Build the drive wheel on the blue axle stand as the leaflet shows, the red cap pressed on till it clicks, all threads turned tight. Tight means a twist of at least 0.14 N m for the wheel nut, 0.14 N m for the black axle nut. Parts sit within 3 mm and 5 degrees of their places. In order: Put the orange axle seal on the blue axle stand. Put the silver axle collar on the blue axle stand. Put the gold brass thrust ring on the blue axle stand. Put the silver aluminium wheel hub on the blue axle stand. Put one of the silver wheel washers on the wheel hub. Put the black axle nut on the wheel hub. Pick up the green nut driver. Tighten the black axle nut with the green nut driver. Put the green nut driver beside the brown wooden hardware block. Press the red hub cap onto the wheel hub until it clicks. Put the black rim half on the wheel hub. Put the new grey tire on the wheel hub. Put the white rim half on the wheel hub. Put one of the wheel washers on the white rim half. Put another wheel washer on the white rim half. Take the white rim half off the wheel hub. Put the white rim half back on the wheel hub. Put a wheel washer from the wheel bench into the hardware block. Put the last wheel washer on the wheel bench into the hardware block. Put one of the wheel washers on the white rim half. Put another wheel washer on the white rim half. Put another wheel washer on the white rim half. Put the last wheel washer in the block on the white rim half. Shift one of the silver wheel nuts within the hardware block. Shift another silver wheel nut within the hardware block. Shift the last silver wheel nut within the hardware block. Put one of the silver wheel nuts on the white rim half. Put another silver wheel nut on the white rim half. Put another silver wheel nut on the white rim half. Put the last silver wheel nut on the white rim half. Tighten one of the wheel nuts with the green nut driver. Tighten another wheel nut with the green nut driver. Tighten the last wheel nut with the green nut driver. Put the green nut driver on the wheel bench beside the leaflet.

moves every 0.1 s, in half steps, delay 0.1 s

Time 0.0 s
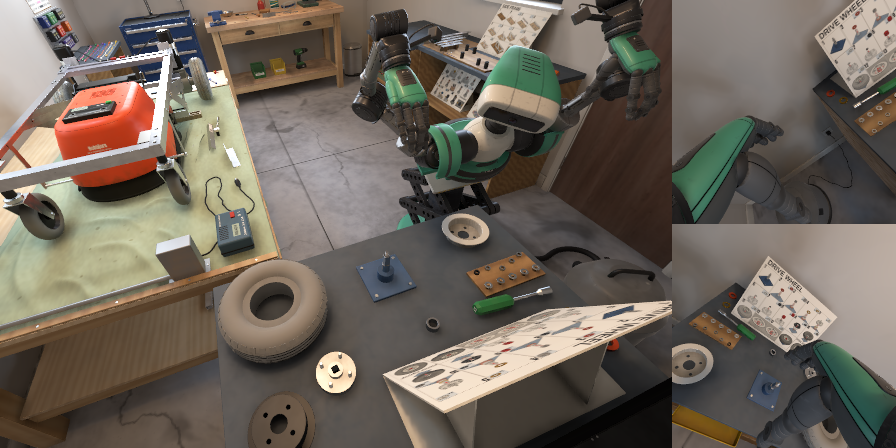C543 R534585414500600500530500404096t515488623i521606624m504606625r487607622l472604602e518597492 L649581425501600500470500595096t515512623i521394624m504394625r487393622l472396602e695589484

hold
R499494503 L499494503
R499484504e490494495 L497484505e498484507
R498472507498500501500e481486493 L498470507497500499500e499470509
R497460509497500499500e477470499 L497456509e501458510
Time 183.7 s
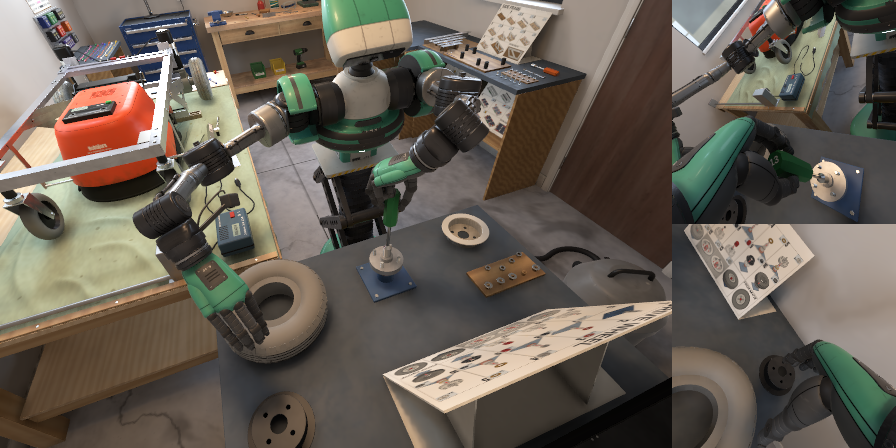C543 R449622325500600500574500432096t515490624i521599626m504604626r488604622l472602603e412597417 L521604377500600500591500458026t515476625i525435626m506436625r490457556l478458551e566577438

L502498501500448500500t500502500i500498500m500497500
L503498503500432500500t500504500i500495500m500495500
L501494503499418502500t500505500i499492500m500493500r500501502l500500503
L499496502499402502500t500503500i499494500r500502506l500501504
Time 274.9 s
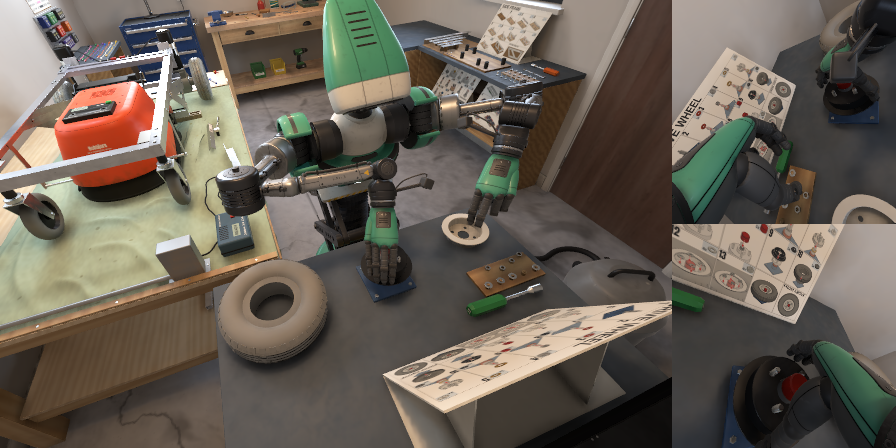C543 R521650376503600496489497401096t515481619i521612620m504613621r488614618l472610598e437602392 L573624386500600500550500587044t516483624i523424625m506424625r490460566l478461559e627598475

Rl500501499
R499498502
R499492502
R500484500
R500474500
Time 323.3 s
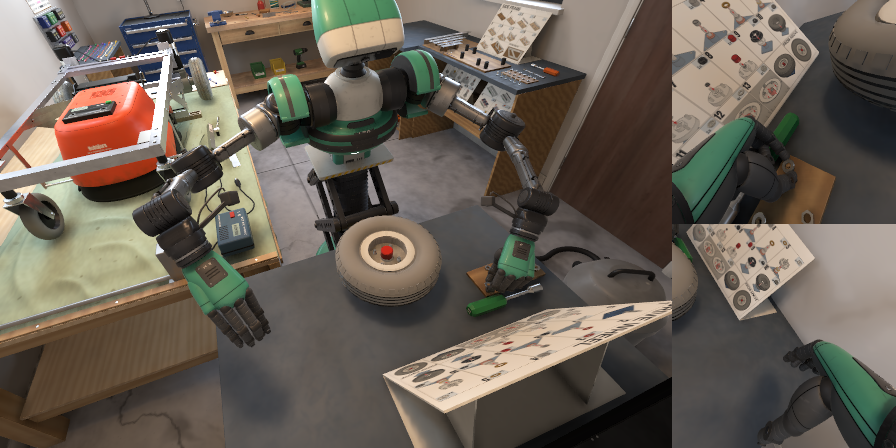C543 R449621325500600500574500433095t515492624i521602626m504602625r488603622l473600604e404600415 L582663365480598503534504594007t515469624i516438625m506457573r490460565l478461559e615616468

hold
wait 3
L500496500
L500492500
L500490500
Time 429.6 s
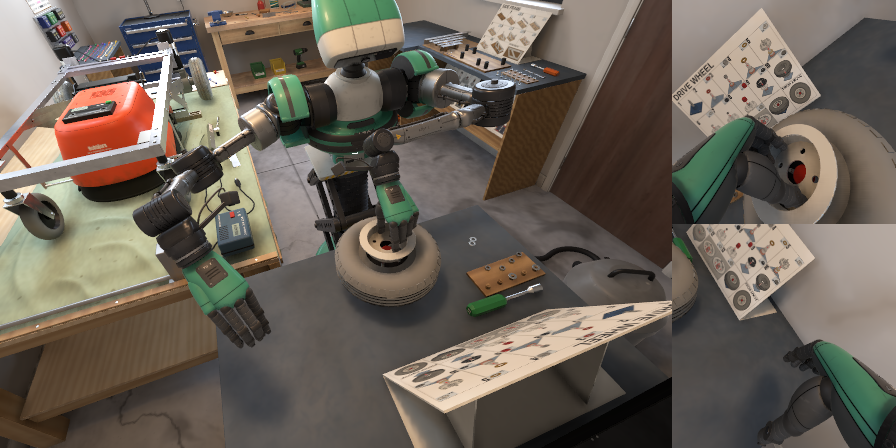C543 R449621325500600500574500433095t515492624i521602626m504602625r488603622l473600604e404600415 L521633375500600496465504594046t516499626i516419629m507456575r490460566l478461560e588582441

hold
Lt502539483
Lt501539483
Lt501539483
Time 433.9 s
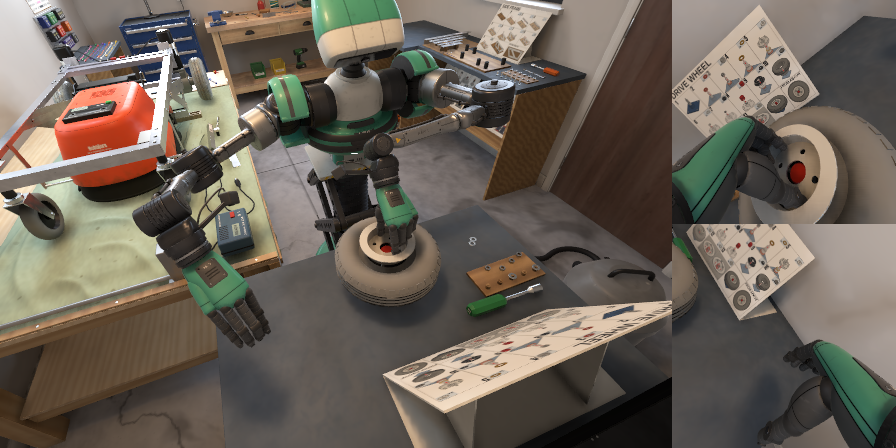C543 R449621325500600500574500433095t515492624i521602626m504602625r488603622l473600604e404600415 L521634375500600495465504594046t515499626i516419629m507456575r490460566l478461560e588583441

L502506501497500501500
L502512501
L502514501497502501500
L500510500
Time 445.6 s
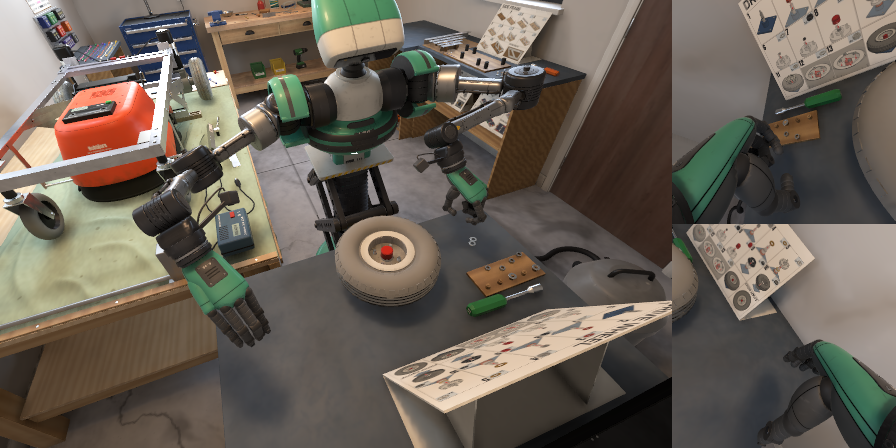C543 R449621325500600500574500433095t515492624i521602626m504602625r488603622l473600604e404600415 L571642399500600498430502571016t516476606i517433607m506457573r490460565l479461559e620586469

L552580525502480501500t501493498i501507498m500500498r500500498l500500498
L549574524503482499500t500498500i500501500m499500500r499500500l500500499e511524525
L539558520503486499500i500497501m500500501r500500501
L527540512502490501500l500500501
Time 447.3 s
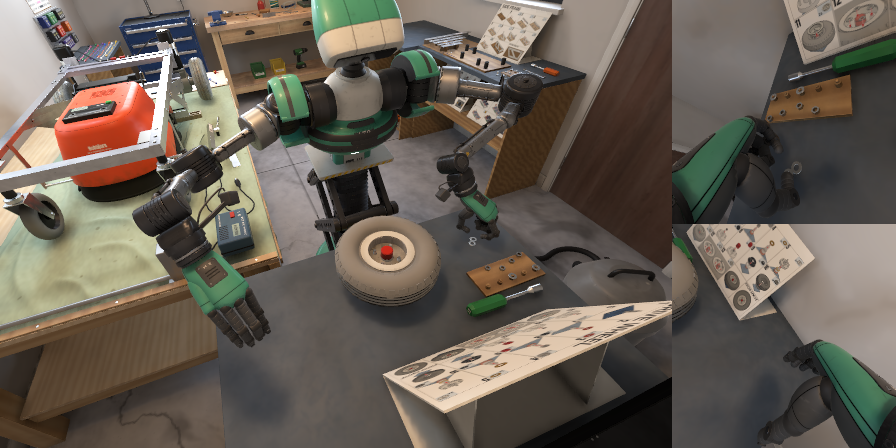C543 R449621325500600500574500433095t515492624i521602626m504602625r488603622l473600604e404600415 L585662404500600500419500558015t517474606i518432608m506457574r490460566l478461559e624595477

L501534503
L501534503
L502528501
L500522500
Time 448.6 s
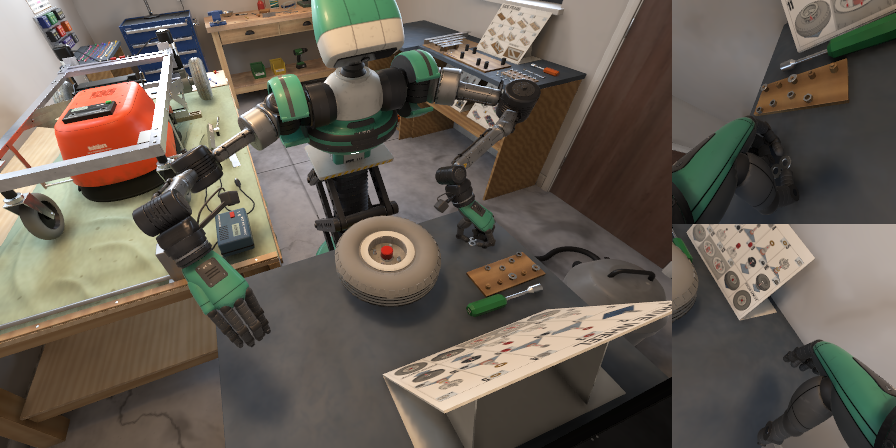C543 R449621325500600500574500433095t515492624i521602626m504602625r488603622l473600604e404600415 L585671405500600500419500558009t518470606i518436607m506457574r490460566l478461559e624599476

Lt500498500i501504500
Lt500498500i501504500
Lt500497500i500504501
Lt500500499i500501499r500500499
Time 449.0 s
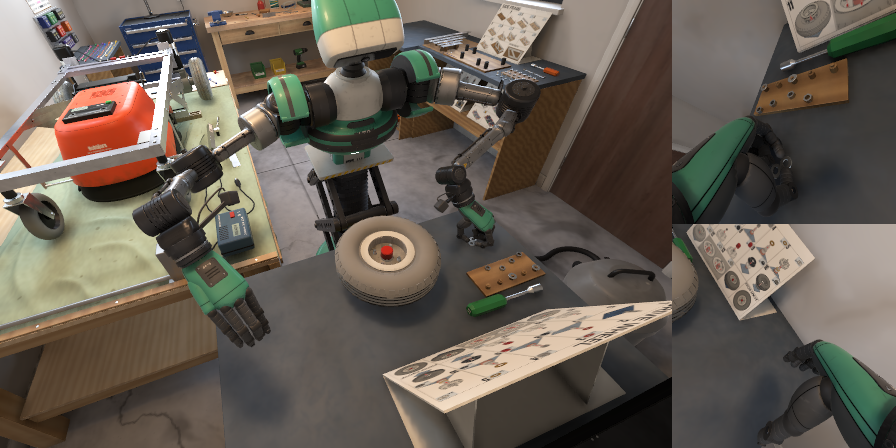C543 R449621325500600500574500433095t515492624i521602626m504602625r488603622l473600604e404600415 L585671405500600500419500558005t518468607i519440608m506457574r490460566l478461559e624599476

Lt500497498i500503498m500500497r500500497l501500498
hold
Lt500496499i500504499m500500497r500500497l501500497
Lm500500497r500500497
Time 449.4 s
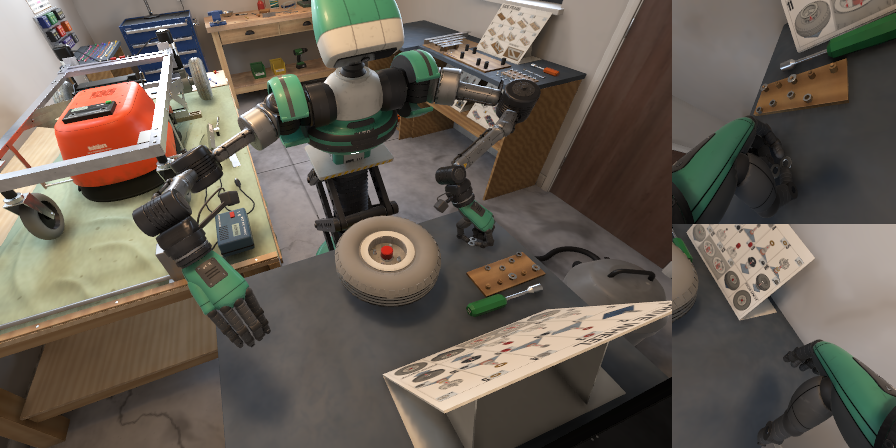C543 R449621325500600500574500433095t515492624i521602626m504602625r488603622l473600604e404600415 L585671405500600500419500558005t518468606i518440607m506456572r490460564l479461558e624599476

Lm500500497r500500497l500500498
Li501504498m500500497r500500497l500500498
hold
Lm500500497r500499498l500499498
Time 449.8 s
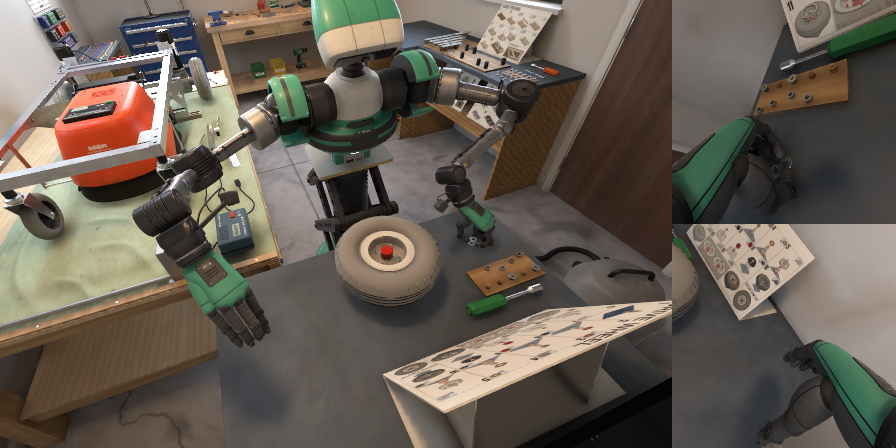C543 R449621325500600500574500433095t515492624i521602626m504602625r488603622l473600604e404600415 L585671405500600500419500558005t517468607i518440608m506456568r490460560l479461555e624599476

hold
hold
Lm500499498r500499499l500499499
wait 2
L500498500
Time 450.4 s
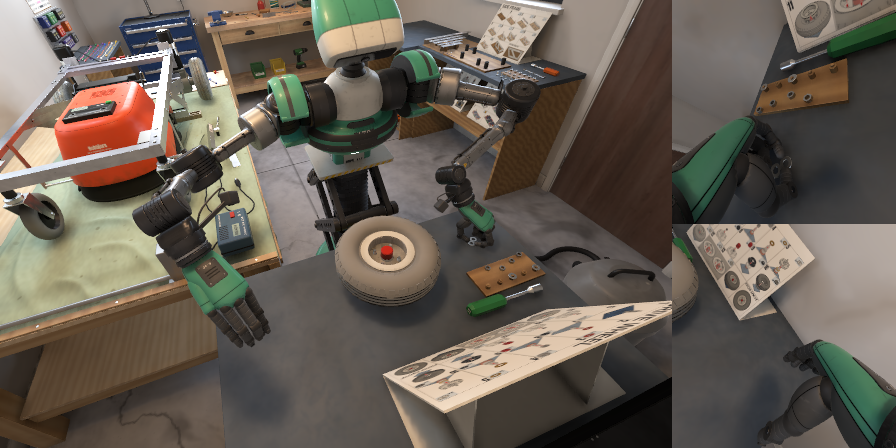C543 R449621325500600500574500433095t515492624i521602626m504602625r488603622l473600604e404600415 L585671405500600500419500558005t518468607i518440608m506455564r490458558l478459553e624599476

L500496500
L500494500
L500490500
L501478498e502484501
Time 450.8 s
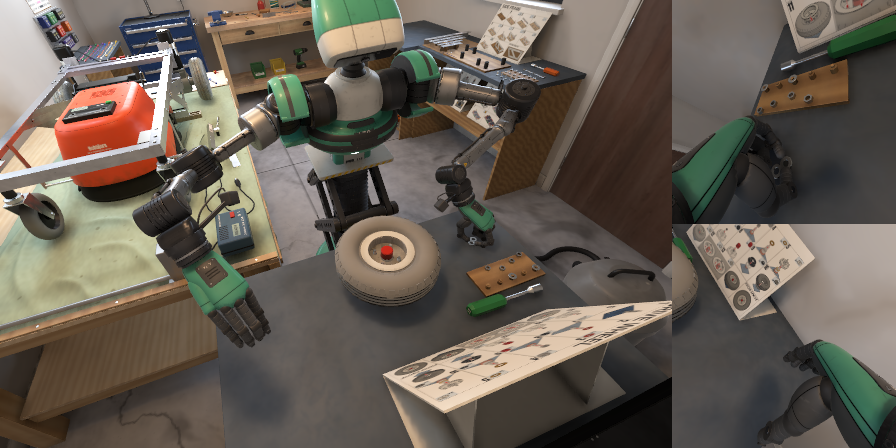C543 R449621325500600500574500433095t515492624i521602626m504602625r488603622l473600604e404600415 L585670405500600500419500558005t517468607i518440608m506455564r490458558l478459553e624599476

L502466490
L506462467
L511466441
L516474420
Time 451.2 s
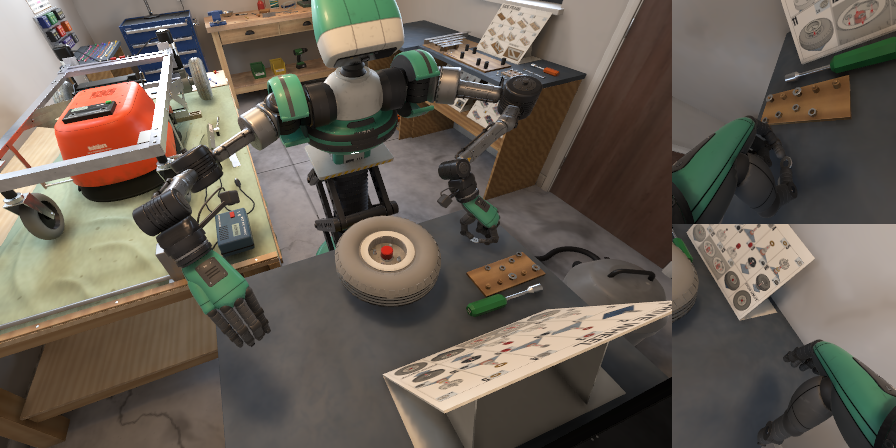C543 R449621325500600500574500433095t515492624i521602626m504602625r488603622l473600604e404600415 L586664400500600500418500558005t517468607i518440608m506455564r490458558l478459553e623596475

L518480405499498502500e473490447
L520484401
L519486403
L515496417
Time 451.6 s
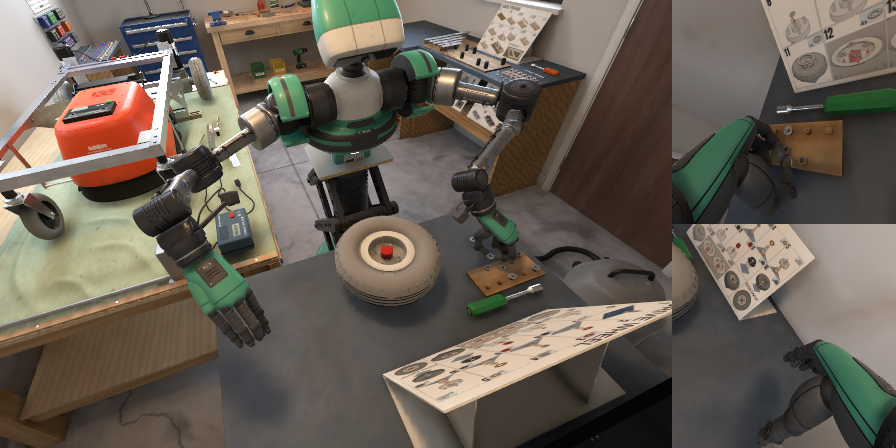C543 R449621325500600500574500433095t515492624i521602626m504602625r488603622l473600604e404600415 L589660381499600500418499557005t517468607i518440608m506455564r490458558l478459553e618594465

L511510435
L508522462
L505530485
L502522496
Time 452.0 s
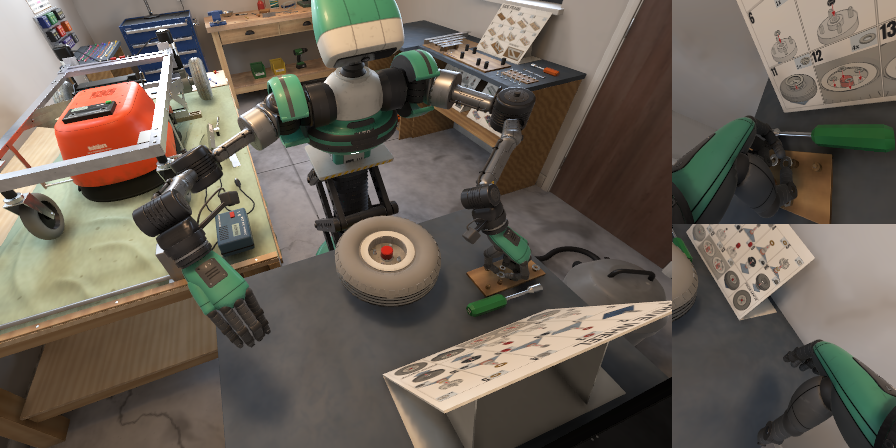C543 R449621325500600500574500433095t515492624i521602626m504602625r488603622l473600604e404600415 L590662369500600500418499557005t517468607i518440608m506455564r490458558l478459553e611596457

hold
hold
hold
L502500501
L503502499e499494497
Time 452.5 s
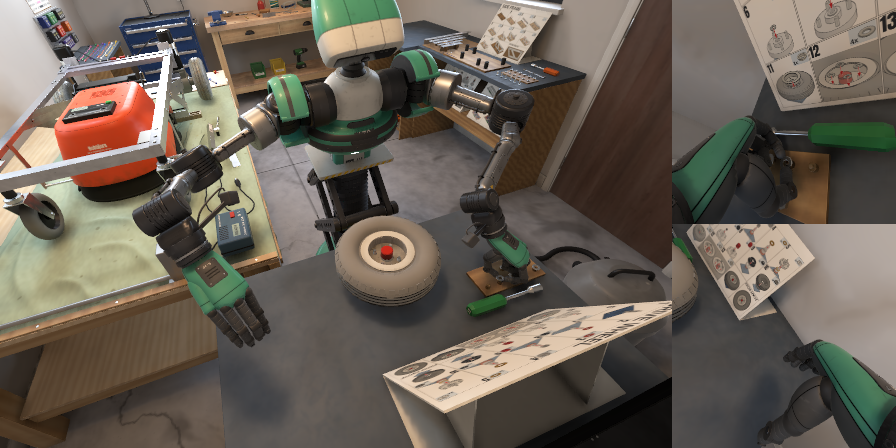C543 R449621325500600500574500433095t515492624i521602626m504602625r488603622l473600604e404600415 L591664369500600500418500557005t517468607i518440608m506455564r490458558l478459553e611597457

L503504499
L500504500
L500504500
L500504500
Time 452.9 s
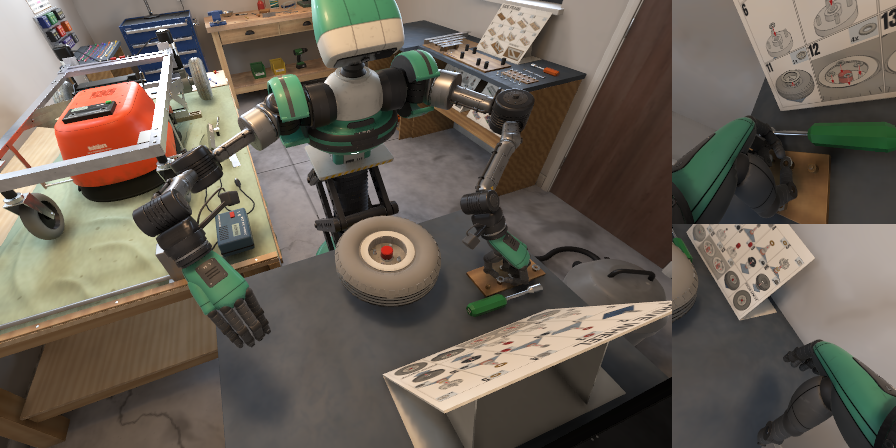C543 R449621325500600500574500433095t515492624i521602626m504602625r488603622l473600604e404600415 L591665369500600500418500557005t517468607i518440608m506455564r490458558l478459553e611597456

L500504500
L499504502
hold
hold
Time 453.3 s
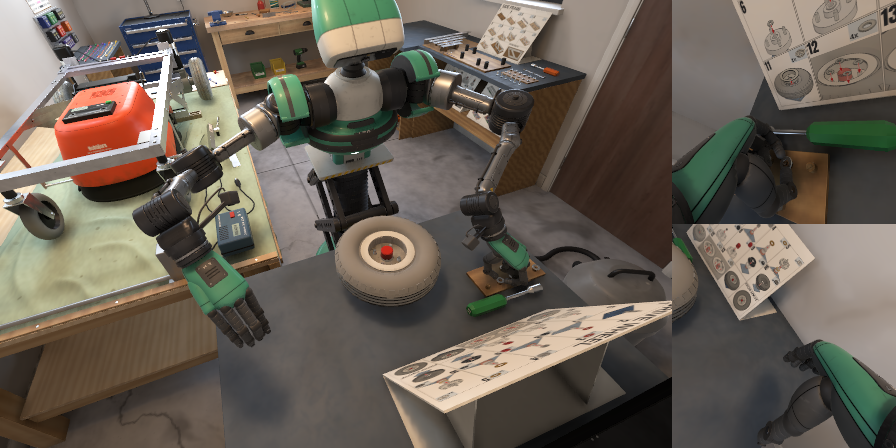C543 R449621325500600500574500433095t515492624i521602626m504602625r488603622l473600604e404600415 L591666369500600500418500557005t517468607i518440608m506455564r490458558l478459553e610597456

hold
Lt500498499i500502499
Lt500501500i500501500
Li500499500
Lt500502500i500498500
Lt500503500i500497500
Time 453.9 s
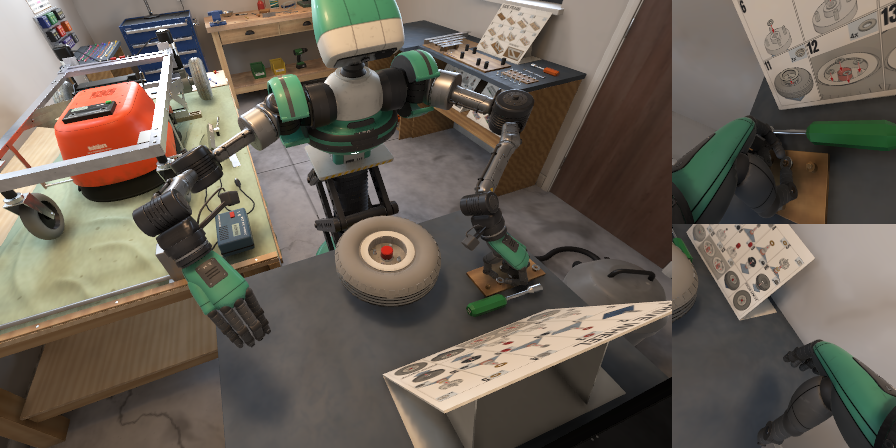C543 R449621325500600500574500433095t515492624i521602626m504602625r488603622l473600604e404600415 L591666369500600500418500557006t517469607i518440608m506455564r490458558l478459553e610597456

Lt500503500i499495500m500501504r500500502l500501502
Lm500500506r500502503l500501504
Lm500500506r500503504
Lm500500506r500502503l500500503
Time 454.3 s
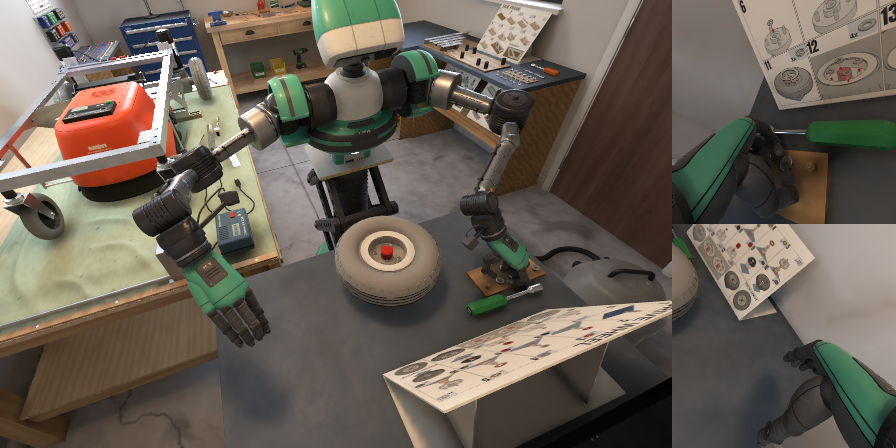C543 R449621325500600500574500433095t515492624i521602626m504602625r488603622l473600604e404600415 L591666369500600500418500557011t517472607i518435608m506456568r490459560l478460555e610597456

L500498500
L500492500r500500502l500500502
L500482500m500500501
L500474500r500499503l501501502
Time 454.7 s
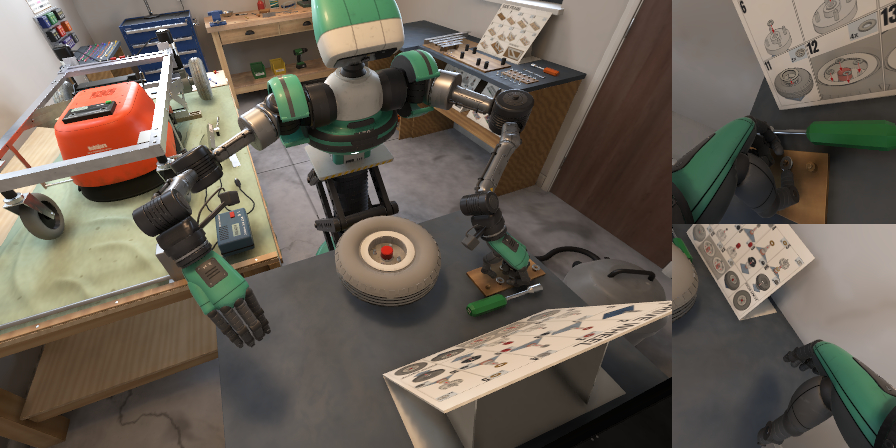C543 R449621325500600500574500433095t515492624i521602626m504602625r488603622l473600604e404600415 L591666369500600500418500557012t517472607i517434608m506456573r491461563l478460558e610597456

L500468500
L500472500
L499484502
hold
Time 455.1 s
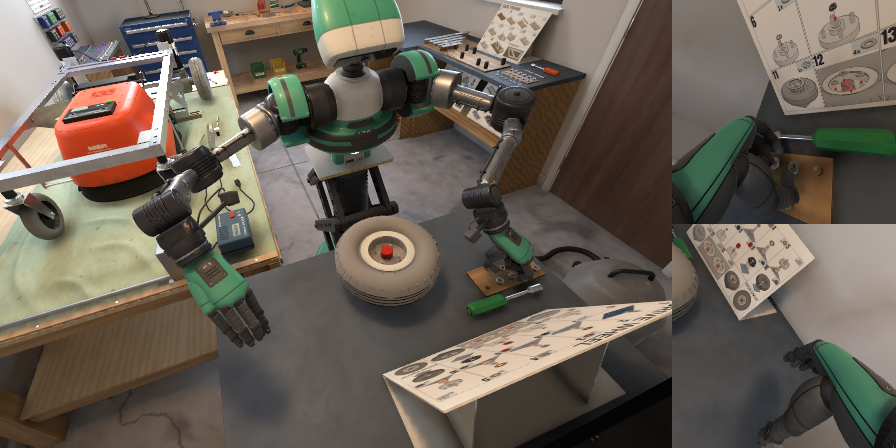C543 R449621325500600500574500433095t515492624i521602626m504602625r488603622l473600604e404600415 L591660368500600500418500557012t517472607i517434608m506456574r491460566l479461560e611595457

hold
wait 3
L502500501
hold
hold
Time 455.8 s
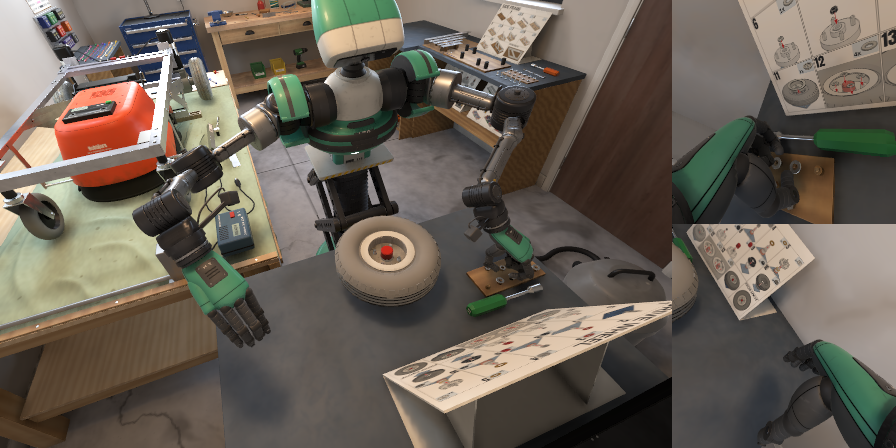C543 R449621325500600500574500433095t515492624i521602626m504602625r488603622l473600604e404600415 L591660369500600500418500557012t517472607i517434608m506456574r491460566l479461560e611595457

hold
L500478500t500503500i500497500
L500458500
L500452504i500498500
L499464513500504500500e509478510
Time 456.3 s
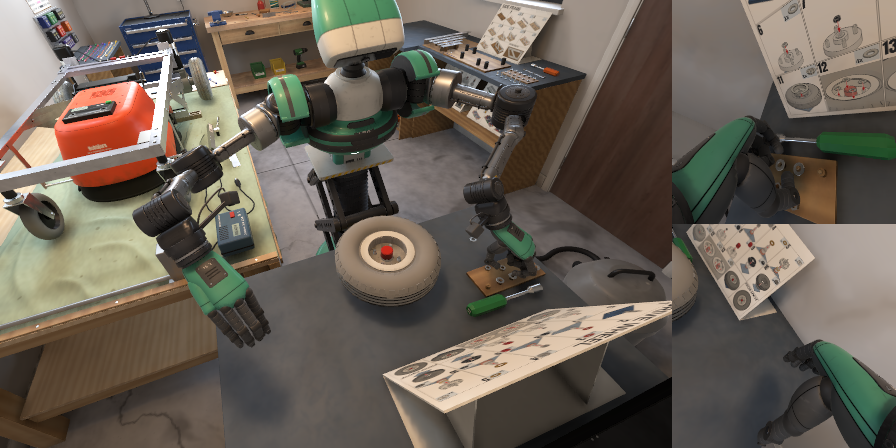C543 R449621325500600500574500433095t515492624i521602626m504602625r488603622l473600604e404600415 L591656368500600500418500557015t518474607i517432608m506456574r491460566l479461560e612594457

L494484528500508500500
L494500548500512500500
L492514573500518500500
L489518589501522498500
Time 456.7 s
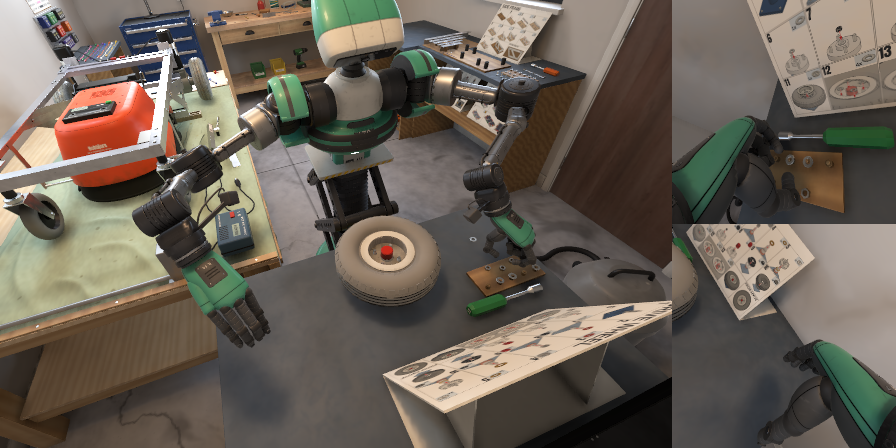C543 R449621325500600500574500433095t515492624i521602626m504602625r488603622l473600604e404600415 L590652374500600500421500561016t518475607i517431608m506456574r491460566l479461560e615591462

L487522599503524499500e541502580
L487524599502524501500e537500584
L487528593500524500500
L489530585500522500500
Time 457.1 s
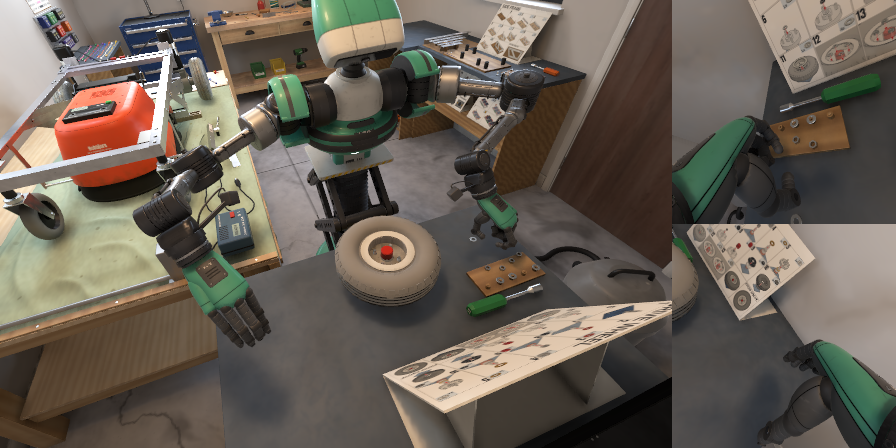C543 R449621325500600500574500433095t515492624i521602626m504602625r488603622l473600604e404600415 L589656394500600500432500573016t518475607i517431608m506456574r491460566l479461560e625592478

L491528566502518501500
L493520545502512501500
L497512523
hold
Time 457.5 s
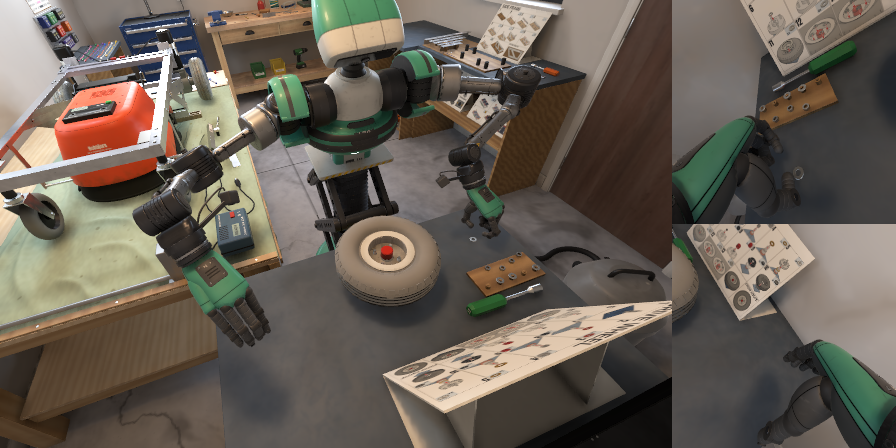C543 R449621325500600500574500433095t515492624i521602626m504602625r488603622l473600604e404600415 L587661408500600500442500582016t518475607i517431608m506456574r491460566l479461560e629594491

hold
hold
L502510501500502500500
L502524501
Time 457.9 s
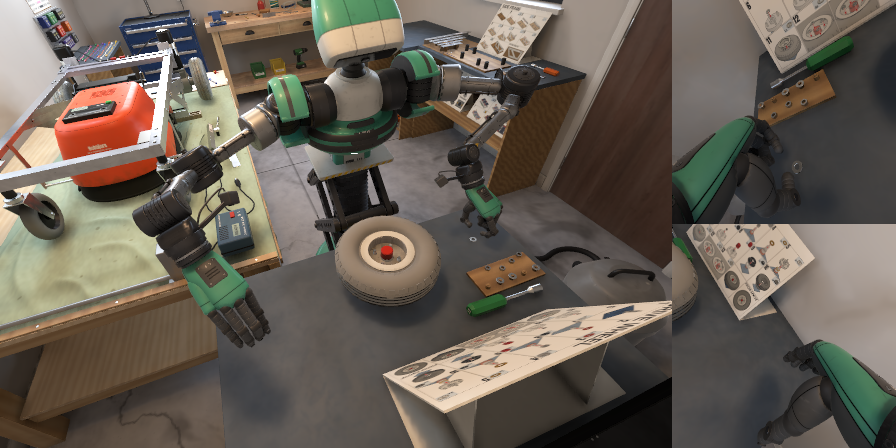C543 R449621325500600500574500433095t515492624i521602626m504602625r488603622l473600604e404600415 L587662409500600500443500582016t518475607i517431608m506456574r491460566l479461560e629594491

L500532500
L500532500
L500528500
L500520500
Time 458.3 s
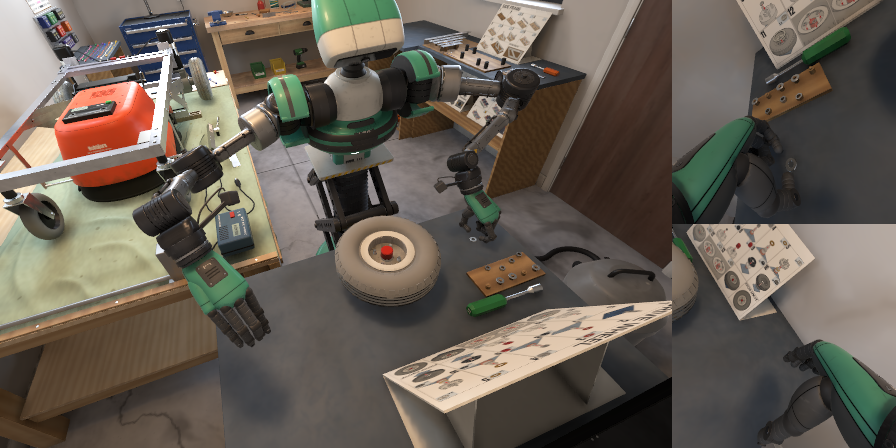C543 R449621325500600500574500433095t515492624i521602626m504602625r488603622l473600604e404600415 L587668409500600500443500582016t518475607i517431608m506456574r491460566l479461560e629597491

L500510500
L500504500
hold
hold
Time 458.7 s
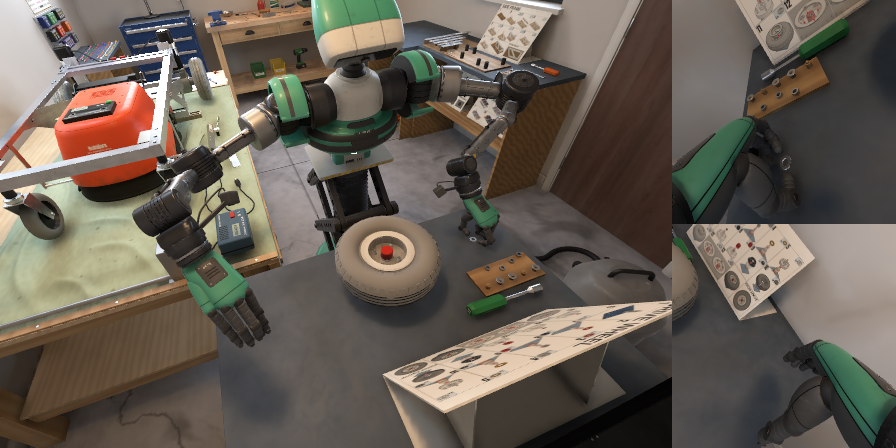C543 R449621325500600500574500433095t515492624i521602626m504602625r488603622l473600604e404600415 L587671409500600500443500582016t518475607i517431608m506456574r491460566l479461560e628598490

hold
L500502500
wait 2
Lt500497500i500503500
Lt500495500i500505500
hold
L500500500i500505501
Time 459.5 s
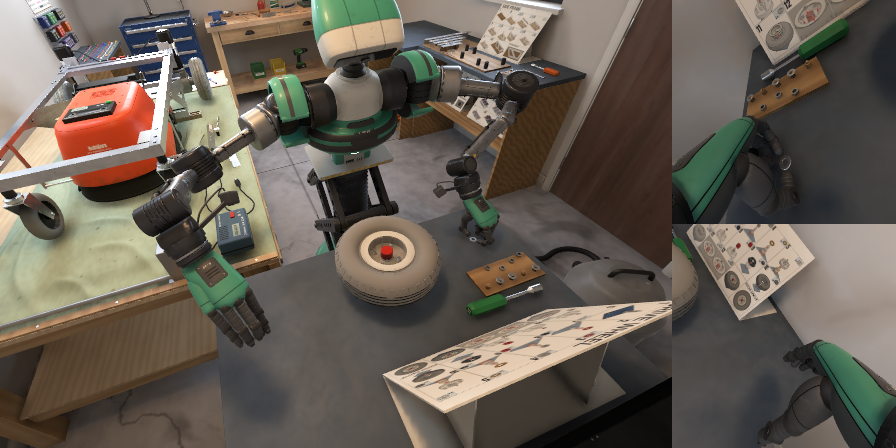C543 R449621325500600500574500433095t515492624i521602626m504602625r488603622l473600604e404600415 L587671409500600500443500582011t517472607i518435607m506456574r491460566l479461560e628598490

Lt500498500i500505501
Lt500498500i501505500
Lt500497500i501505500
Lt500497500i501505500
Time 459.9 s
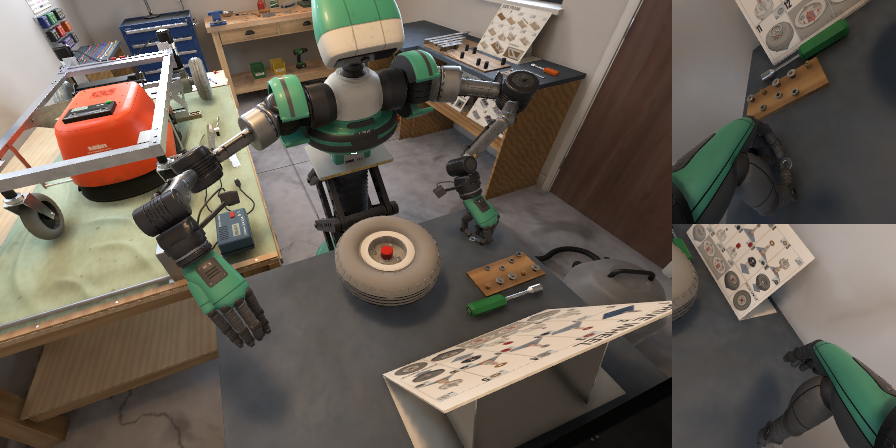C543 R449621325500600500574500433095t515492624i521602626m504602625r488603622l473600604e404600415 L587671409500600500443500582006t517469607i518440608m506456574r491460566l479461560e628598490

Lt500499499i500502499
Lt500497498i500503498m500500497r500500497l500500497
hold
Lt501495498i501505498m500500497r500500497
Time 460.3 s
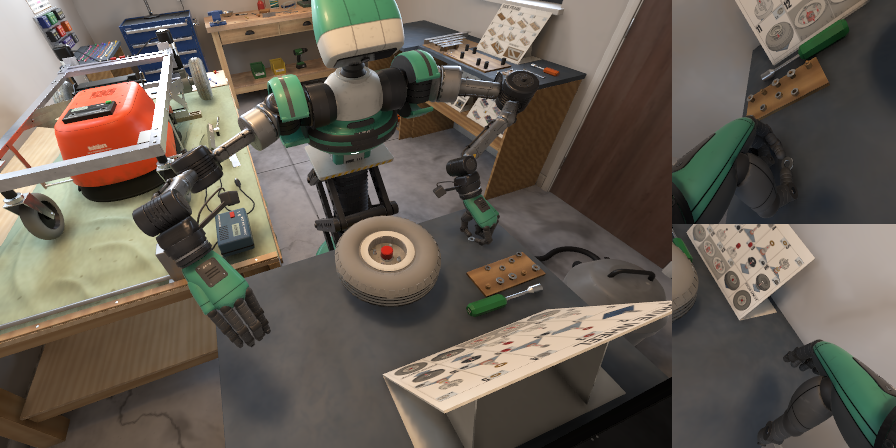C543 R449621325500600500574500433095t515492624i521602626m504602625r488603622l473600604e404600415 L587671409500600500443500582005t517469607i518441608m507456572r491460564l479461558e628598490

Lm500500497r500500497l501499498
Lm500500497l501499498
Lt500496498m500500497r500500497l500499498
L500498500
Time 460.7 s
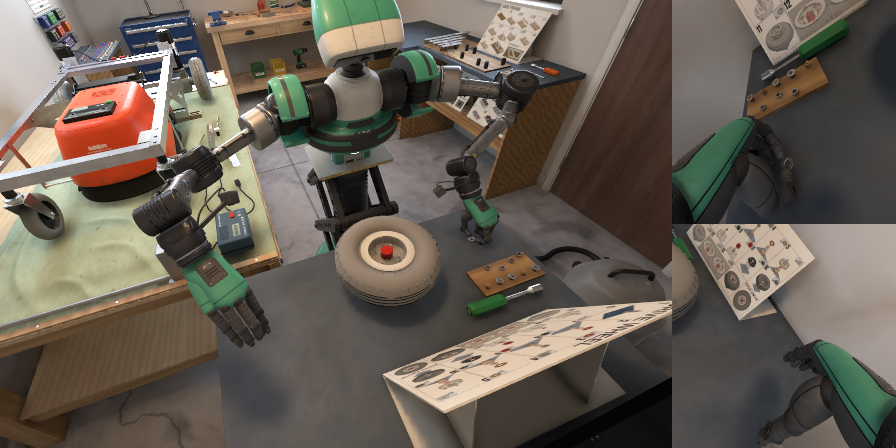C543 R449621325500600500574500433095t515492624i521602626m504602625r488603622l473600604e404600415 L587671409500600500443500582005t518468607i518441608m507456568r491460561l479460555e628598490

L500496500m500500497r499499498l500500498
L500494500
L500490500e499492497
L500476496m500499499r500499499l500499499e501484498
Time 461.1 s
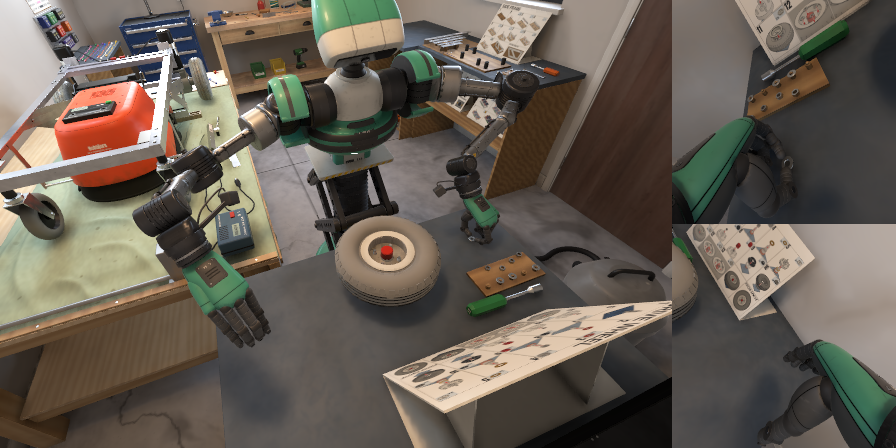C543 R449621325500600500574500433095t515492624i521602626m504602625r488603622l473600604e404600415 L587670409500600500443500582005t518468607i518441608m507456565r490460559l479460553e629598490

L499464487
L497462462
L495470432r500499499
L493476407
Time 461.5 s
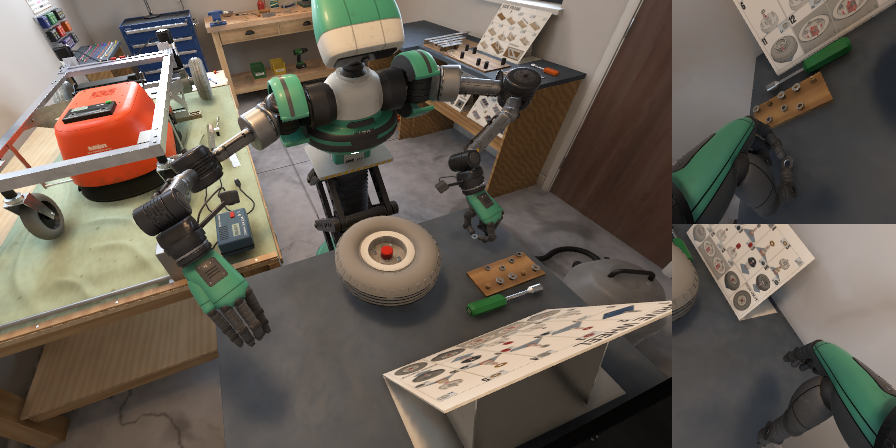C543 R449621326500600500574500433095t515492624i521602626m504602625r488603622l473600604e404600415 L587663403500600500443500582005t518468607i518441608m507455564r490459558l478459553e628595488

L491482396e473492418
L491484391e466492415
L493486392e459496419
L494492401e459502429
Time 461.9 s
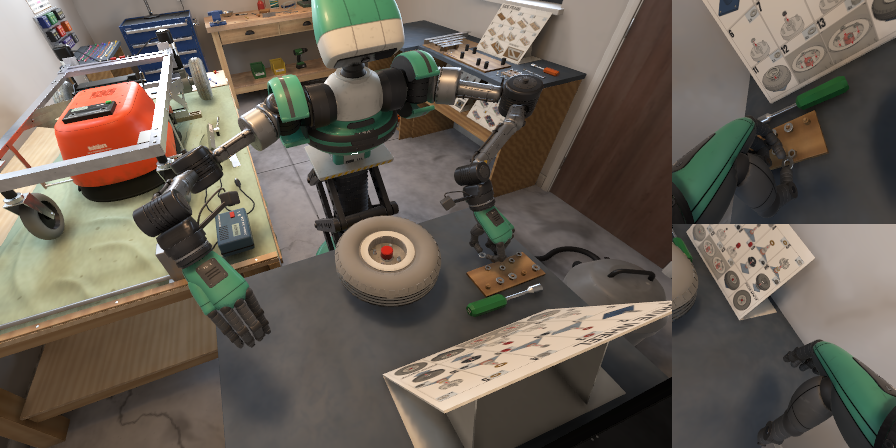C543 R449621325500600500574500433095t515492624i521602626m504602625r488603622l473600604e404600415 L584660382500600501443499582005t518468607i518441608m507455564r490458557l478459552e622593471

L493502416e459506438
L496520446e470512458
L500530471
L501524492
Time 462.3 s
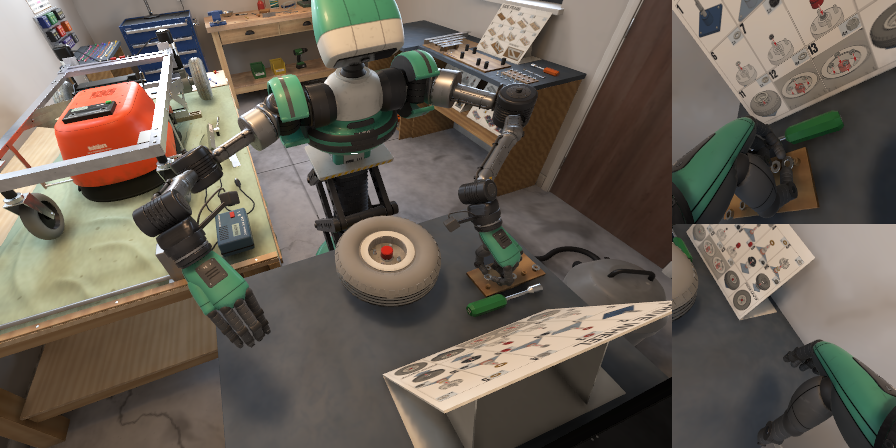C543 R449621325500600500574500433095t515492624i521602626m504602625r488603622l473600604e404600415 L583662367500600501443499583005t518468607i518441608m507455564r490458557l478459552e613594459

hold
L499502502
hold
L500500500
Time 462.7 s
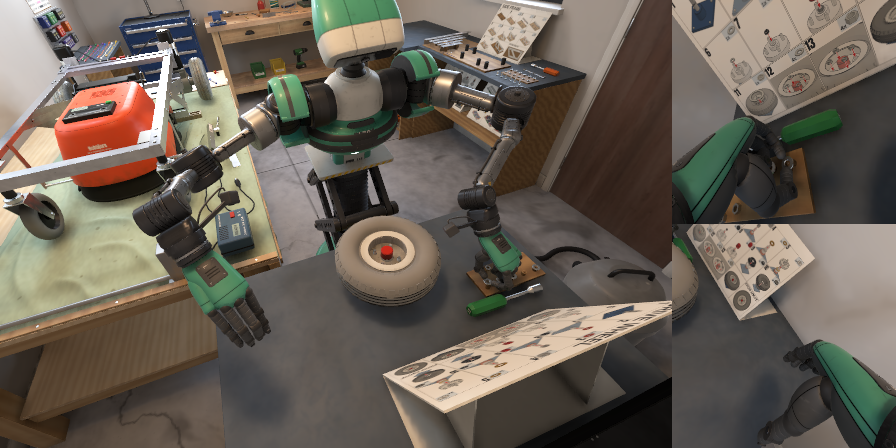C543 R449621325500600500574500433095t515492624i521602626m504602625r488603622l473600604e404600415 L583664366500600500443500582005t518468607i518441608m507455564r490458557l478459552e612596458

hold
L503500499
L503502497
L502502496
L501502498
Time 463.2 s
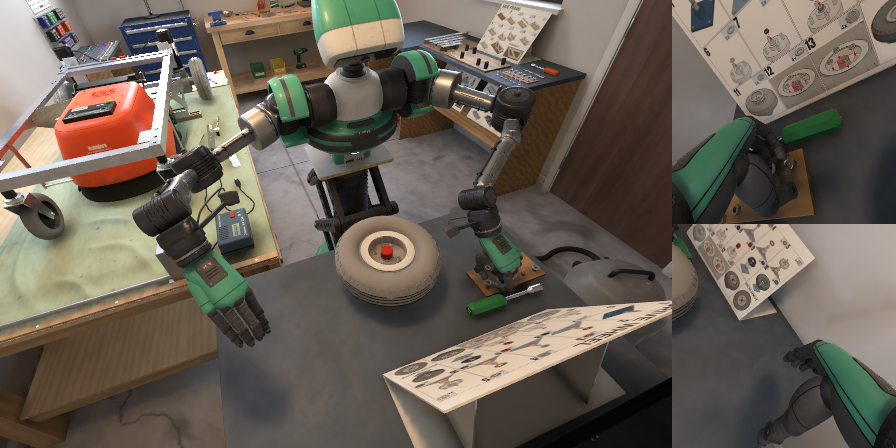C543 R449621325500600500574500433095t515492624i521602626m504602625r488603622l473600604e404600415 L583664366500600500443500582005t518468607i518441608m507455564r490458557l478459552e612596458

L500504500
L500506500
L500504500
L500504500
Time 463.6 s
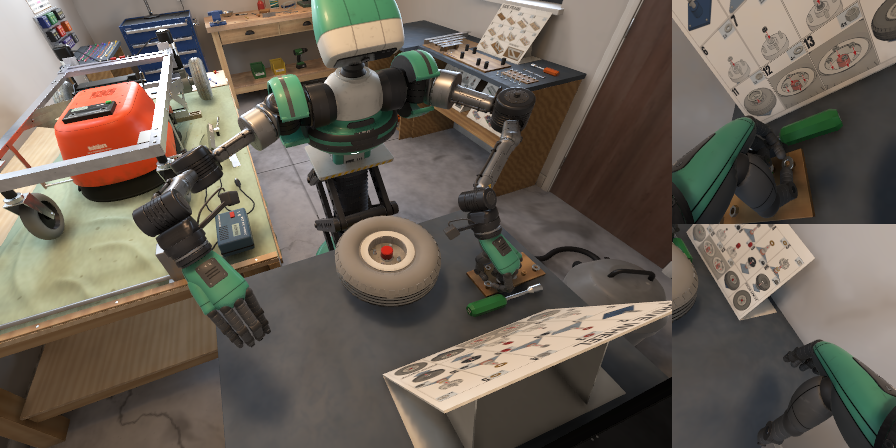C543 R449621325500600500574500433095t515492624i521602626m504602625r488603622l473600604e404600415 L583665365500600500443500582005t518468607i518441608m507455564r490458557l478459552e612597457

hold
hold
hold
hold
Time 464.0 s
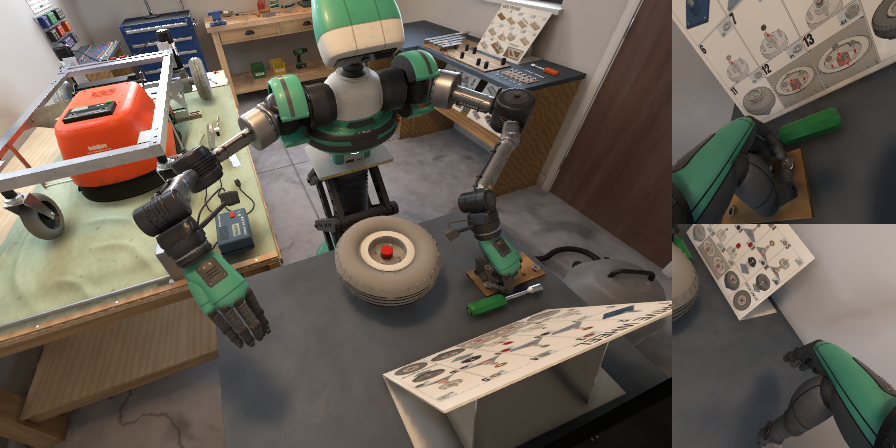C543 R449621325500600500574500433095t515492624i521602626m504602625r488603622l473600604e404600415 L583666365500600500443500582005t518468607i518441608m507455564r490458557l478459552e612597457

Lt500498499i500503499
Lt501500500i500501500
Lt500501500i500499500
Lt500502500i500498499
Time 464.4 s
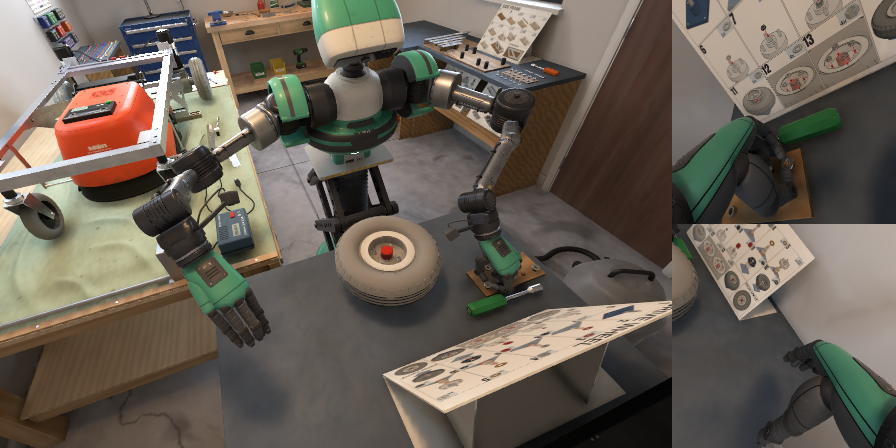C543 R449621325500600500574500433095t515492624i521602626m504602625r488603622l473600604e404600415 L583666365500600500443500582005t518468607i518441609m507455564r490458557l478459552e612597457

Lt500503500i500497500
Lt500503500i500495500m500501503r500500502l500500502
Lt500501500m500501506
Lt500500499m500501507r500501506l501503503
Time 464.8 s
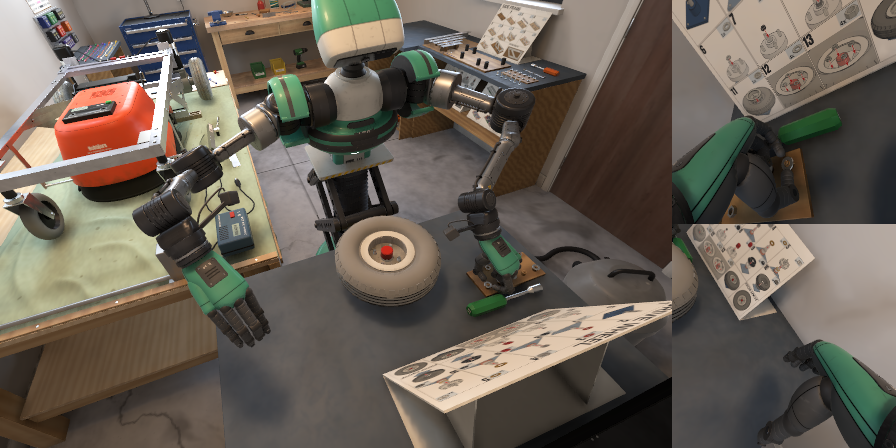C543 R449621325500600500574500433095t515492624i521602626m504602625r488603622l473600604e404600415 L583666365500600500443500582010t518472607i518436608m507456566r490458558l478459553e612597457

Lm500500506l500501503
Lr500499503l500500503
L502494501r500500502l500500503
L502484501m500500501r500500502
